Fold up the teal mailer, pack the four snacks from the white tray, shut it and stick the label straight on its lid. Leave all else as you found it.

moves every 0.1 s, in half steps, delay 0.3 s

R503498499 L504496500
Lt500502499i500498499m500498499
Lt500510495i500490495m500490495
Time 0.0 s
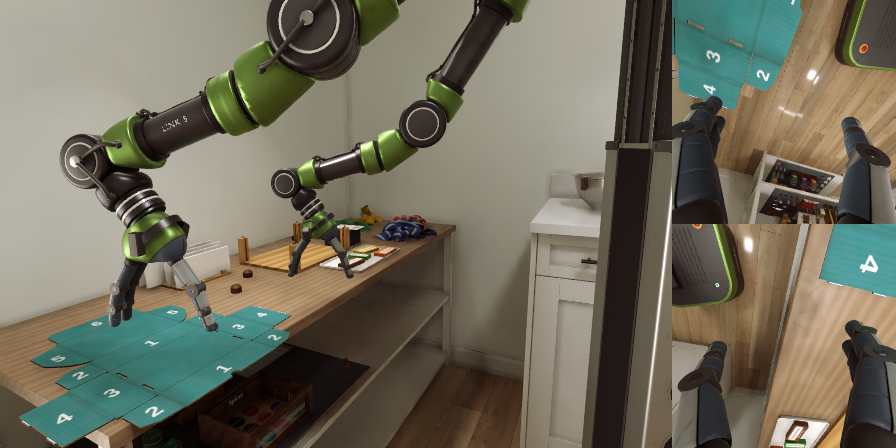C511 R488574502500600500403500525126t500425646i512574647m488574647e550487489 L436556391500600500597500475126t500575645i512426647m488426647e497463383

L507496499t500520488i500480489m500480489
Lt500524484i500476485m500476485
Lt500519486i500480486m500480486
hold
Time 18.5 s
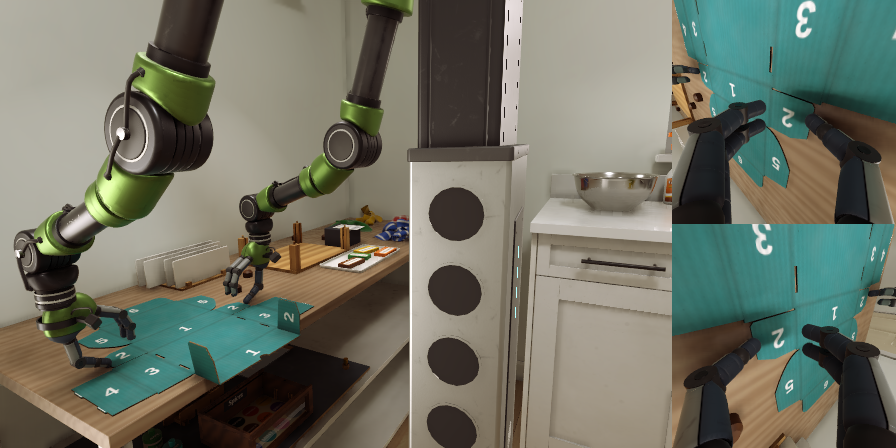C511 R434589508465577447457436436047t500463646i512528647m488528647e511497482 L389590440535577553458564435045t500534646i512472647m488472647e445492387

R489460476t500512499 L516460520t500491499
R484464472t500514499 L520464524t500489499
R482470466t500516498 L523468529t500487498
R478476460t500518498 L527474535t500486498
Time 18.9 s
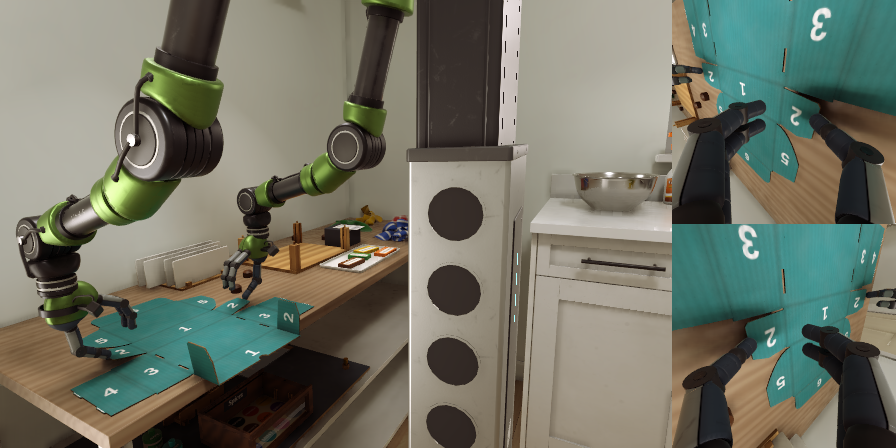C511 R433584507465577447457437435050t500460647i512528647m488528647e513498479 L390583441535577553457563435049t500538647i512472647m488472647e449494386

R475482457t500518497 L529482538t500486498
R473490452t500513498 L531490541t500490499
R474494454 L529494540t500498501
R479492461t500496502 L525492534t500504502
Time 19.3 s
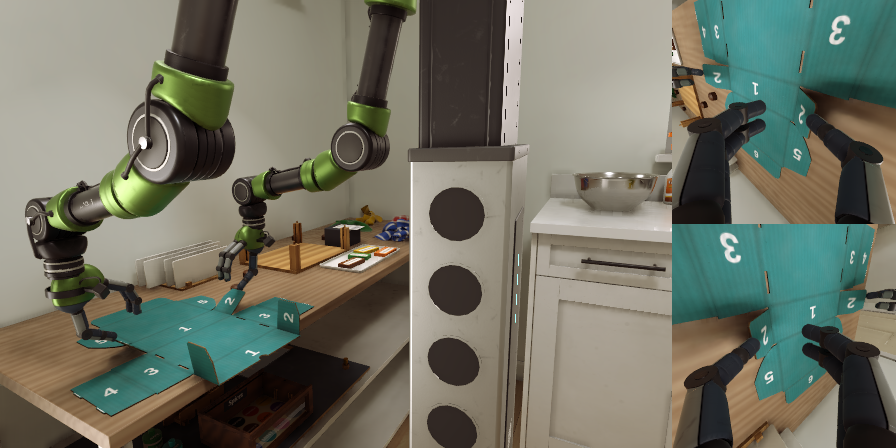C511 R431577503465578449457438435038t500473645i512528647m488528647e514498478 L393577445534578552457562435038t500527644i512472647m488472647e452495386

R497484486t500492503 L511484511t500509503
R515482515t500490503 L492482482t500511503
R535502547t500490502 L471502451t500511503
R546530567t500492501 L458532430t500508501
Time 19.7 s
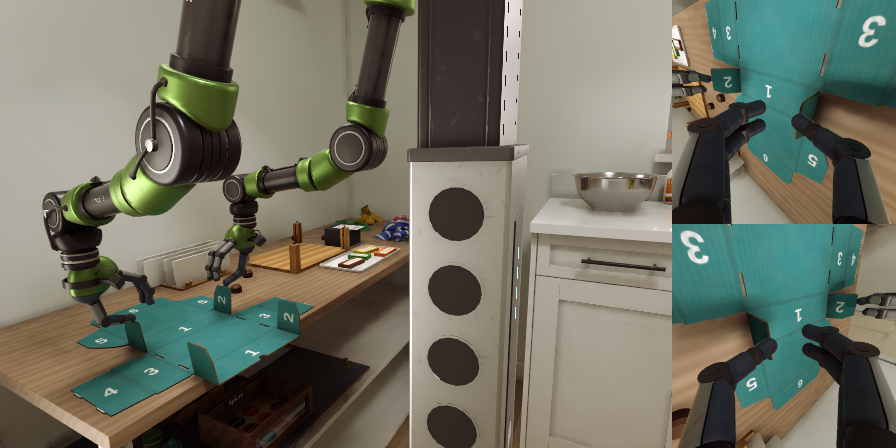C511 R427576497465577447458436436028t500483643i512528647m488528647e513498477 L397576451535577553458564436029t500518643i512472647m488472647e454495387

R549570570t500496500 L455572427t500503500
R542594561t500498500 L460594435
R529578540 L475578457
Lt500499500
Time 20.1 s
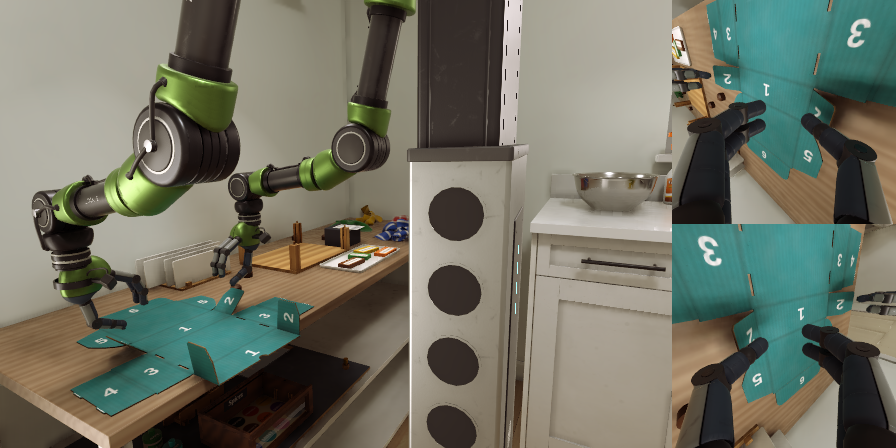C511 R432577504464576446458435436039t500472645i512528647m488528647e514498479 L392577443535577554458564436041t500530646i512472647m488472647e450495385

R508514508
hold
hold
hold
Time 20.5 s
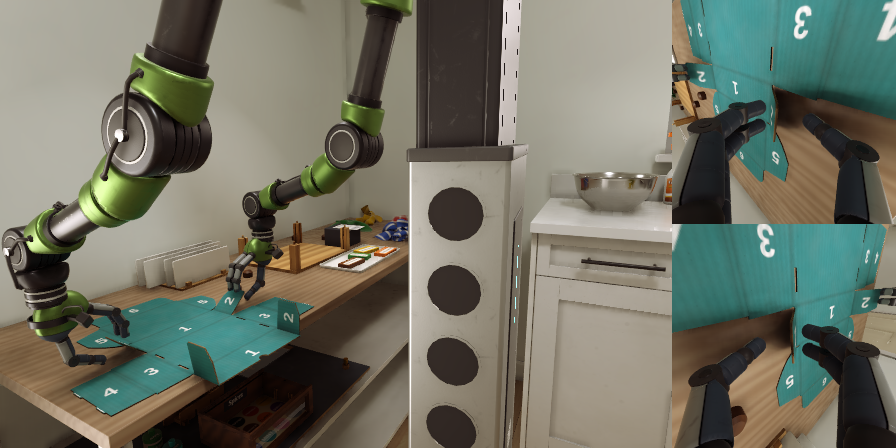C511 R436589511465576446458435436040t500471645i512528647m488528647e511497483 L387589437536576554458565436040t500529646i512472647m488472647e444492386

hold
R491490481500502500500 L510490524500502500500
R481478464500504500500 L522478546500504500500
R475468451 L531466556
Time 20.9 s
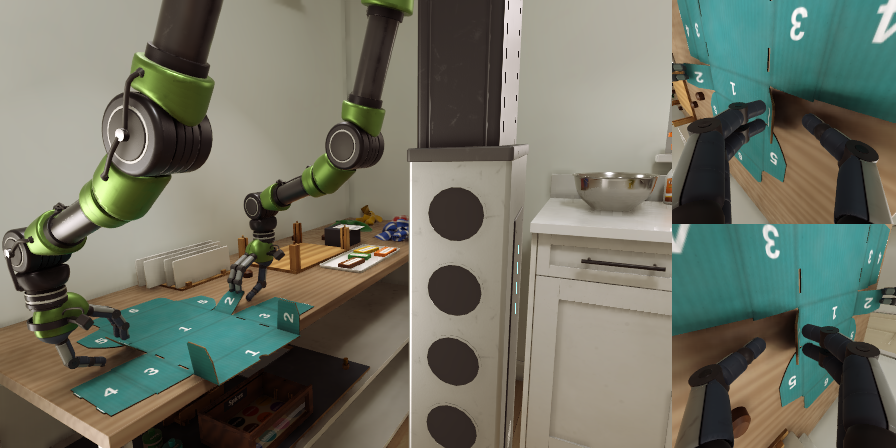C511 R437589511464576446458436436040t500471645i512528647m488528647e511497483 L388589437535577554458564436040t500529646i512472647m488472647e444492386

R474462452 L533462551
R474462454 L533464544500502500500
R472468453 L532468544
R470476453494500504500 L533476546506500496500
